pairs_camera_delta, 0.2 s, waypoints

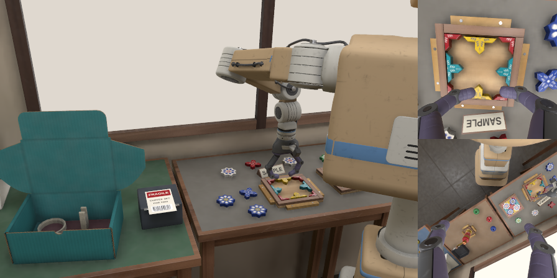R 659 -251 1058, 0 91 42, -93 -16 33, 126, tips 0 -74 146, 0 74 147. L 254 131 1337, 2 93 37, -94 14 -31, 36, tips 0 27 130, 0 -26 131. Base. Camera 732, 1 -90 -43

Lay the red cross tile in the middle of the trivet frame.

R: position x=+0 y=+0 z=+0 rotation rx=+0.1 ry=+0.0 rz=+0.0 | L: position x=-30 y=-24 z=+51 rotation rx=+1.2 ry=-5.3 rz=-1.7 thumb thumb_x=+0 thumb_y=+1 thumb_z=+0 index index_x=+0 index_y=+0 index_z=+0 | base forward=+0 left=+0 turn_left=+0.0
